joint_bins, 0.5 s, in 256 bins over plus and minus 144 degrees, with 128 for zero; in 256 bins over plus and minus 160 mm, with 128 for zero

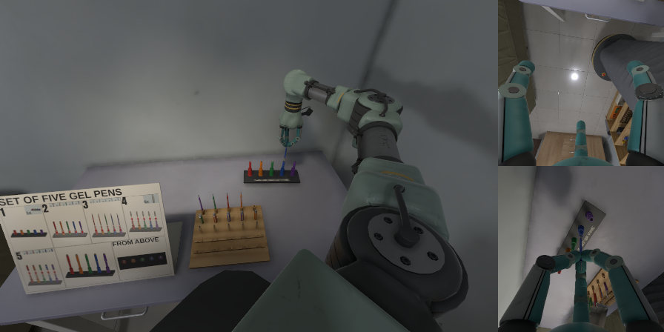R joints 87 74 -89 63 124 -106 -112, 443 -639 194, 0 0 -100, -71 70 0, 0, tips 0 -9 146, 8 4 146, -6 3 146. L joints 109 58 -80 126 -115 132 -67, 359 268 370, 0 1 -100, 0 -100 -1, 142, tips 0 82 147, 71 -41 147, -71 -41 147. Torso joints 376. Base. Head -45 42. Camera 84 -60 668, 52 -52 -67, -71 -71 0

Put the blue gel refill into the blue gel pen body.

127 128 128 128 127 130 127 0 128 128 128 128 128 128 128 128 128 128 128 128 128 128 128 128 255 128 128 128 128 128 128 128 128 128 128 128 128 128 128 128
